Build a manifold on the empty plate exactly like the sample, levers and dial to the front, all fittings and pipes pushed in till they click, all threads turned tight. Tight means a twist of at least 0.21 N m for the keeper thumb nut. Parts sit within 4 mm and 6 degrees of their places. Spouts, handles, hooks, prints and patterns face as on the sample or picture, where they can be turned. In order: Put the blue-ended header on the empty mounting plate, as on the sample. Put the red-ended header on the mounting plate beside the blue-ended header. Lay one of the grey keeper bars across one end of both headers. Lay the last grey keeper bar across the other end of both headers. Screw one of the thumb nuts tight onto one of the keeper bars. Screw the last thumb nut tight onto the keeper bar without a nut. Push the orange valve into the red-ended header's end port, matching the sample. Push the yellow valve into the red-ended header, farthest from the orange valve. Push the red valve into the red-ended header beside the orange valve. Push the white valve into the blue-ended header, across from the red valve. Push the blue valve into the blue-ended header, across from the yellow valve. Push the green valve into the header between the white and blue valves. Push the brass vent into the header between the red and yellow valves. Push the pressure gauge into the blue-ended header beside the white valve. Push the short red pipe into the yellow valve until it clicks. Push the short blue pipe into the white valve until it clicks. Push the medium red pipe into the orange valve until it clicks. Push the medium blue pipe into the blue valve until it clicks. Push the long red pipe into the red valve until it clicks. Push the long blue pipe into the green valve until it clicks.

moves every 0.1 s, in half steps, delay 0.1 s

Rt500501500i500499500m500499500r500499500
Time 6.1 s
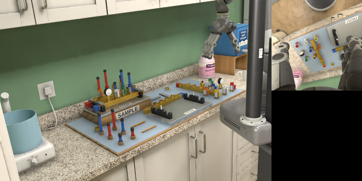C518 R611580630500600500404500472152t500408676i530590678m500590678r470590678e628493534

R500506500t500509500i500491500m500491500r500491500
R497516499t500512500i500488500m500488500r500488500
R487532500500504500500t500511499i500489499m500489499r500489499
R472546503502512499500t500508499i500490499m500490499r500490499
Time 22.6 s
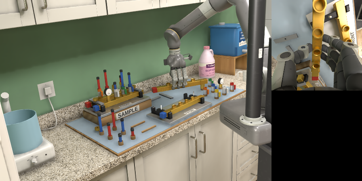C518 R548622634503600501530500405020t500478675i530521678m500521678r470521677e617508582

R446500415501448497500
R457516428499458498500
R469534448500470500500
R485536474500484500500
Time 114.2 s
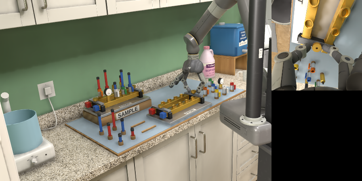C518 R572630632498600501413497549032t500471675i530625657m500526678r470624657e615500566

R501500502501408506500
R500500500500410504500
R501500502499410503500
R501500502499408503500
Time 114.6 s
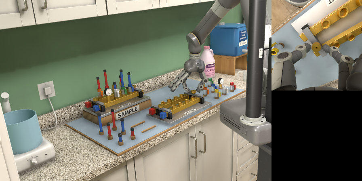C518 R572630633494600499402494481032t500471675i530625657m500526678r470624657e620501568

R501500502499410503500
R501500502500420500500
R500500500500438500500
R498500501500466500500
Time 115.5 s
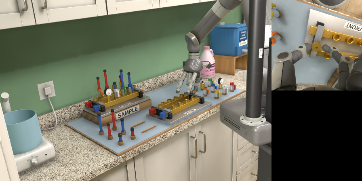C518 R572630633495600494440492421032t500471675i530625657m500527678r470624657e623503573

R500500500500502500500t500504500
Rt500504500m500497500
R499500498500506500500t500502499i500499501m500496499r500499501
R499500498500528500500t500507498i500494505m500488496r500494505
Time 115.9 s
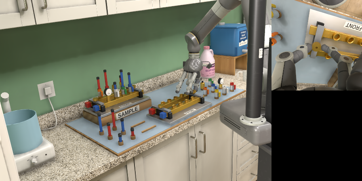C518 R572630633495600494439492421026t500474676i530625657m500523678r470624657e623503573

R501500497500552500500t500512496i500493506m500482493r500493506
R502498499500576500500t500512496i500492506r500492506
R502498499500590500500t500514496i500492506m500482494r500492506
R501500497501594497500i500492506r500492506
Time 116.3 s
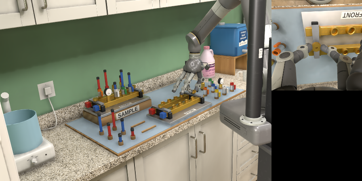C518 R572630633494600496419493441022t500475675i530619661m500520677r470619662e621502570

R499500498500594496500i500492505r500492505
R499500498500594496500t500512496i500492505m500481493r500492505
R499500498499592494500i500492505r500492505
R499500498497592495500i500492505r500492505
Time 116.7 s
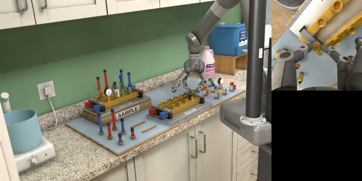C518 R572630633495600501402495518021t500476676i530608669m500521677r470608669e618500567

R499500498497596495500i500492505r500492504
R499500498496600496500i500493504m500482493r500493504
R499500498496600497500
R501500497497600499500r500496502
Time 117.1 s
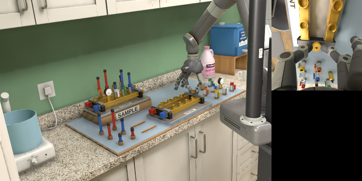C518 R571630633499600501439499579021t500476676i530599675m500521677r470599674e614501566

R501500497500602500500
R501500497500602500500
R501500497500600500500
R501500497498600501500
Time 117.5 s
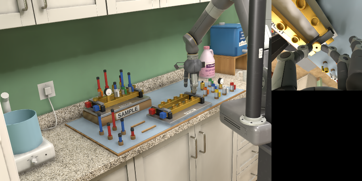C518 R572630633500600500512500599021t500476676i530597676m500521677r470595677e611501564

R501500497498602501500
R499500498500602500500
R498500496500602500500
R498500496498600501500
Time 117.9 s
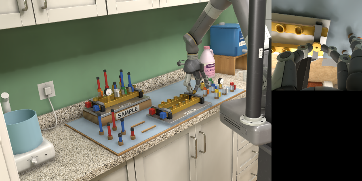C518 R572630633500600500578500563021t500476676i530597676m500521677r470595677e608501563

R499500498498600501500
R499500498500602500500
R498500496500602500500
R499500498500602500500
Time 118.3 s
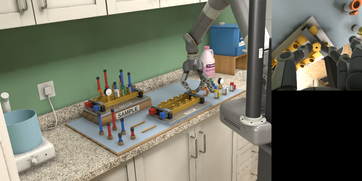C518 R572630633500600500600500491021t500476676i530597676m500521677r470595677e605501561

R499500498500604500500
R499500498498598501500
R499500498497582499500
R499500498496558497500
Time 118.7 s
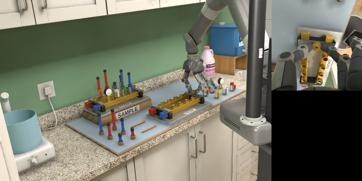C518 R572630633500600500565500424021t500476676i530597676m500521677r470595677e602501560

R499500498499528498500
R499500498500506500500
hold
hold
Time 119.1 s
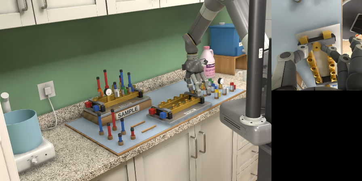C518 R572630633501600499542498409021t500476676i530597676m500521677r470595677e600502560

Rt500507498m500490497
R499500498500498500500t500501500m500499500
R499500498500496500500t500499500m500501500
R499500498500492500500t500498500m500503500
R499500498501472502500t500497500m500503500
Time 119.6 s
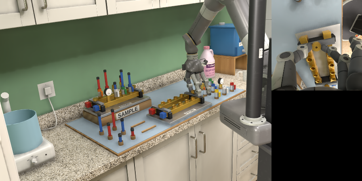C518 R572630633501600499544498410025t500474676i530597676m500522677r470595677e600502560

R500500500504446503500
R503500501503420501500t500498499
R502500499500404500500i500510494m500501500r500511494
R500500500500396500500i500516490m500502500r500517491
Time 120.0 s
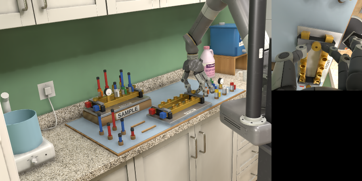C518 R572630632500600500580500440030t500472676i530597676m500525677r470595676e602501560

R500500500500394500500t500499500i500520487r500520488
R500500500500396500500i500517488r500516489
R501500502500400500500i500512491r500513490
R500500500500400500500i500507494r500509493
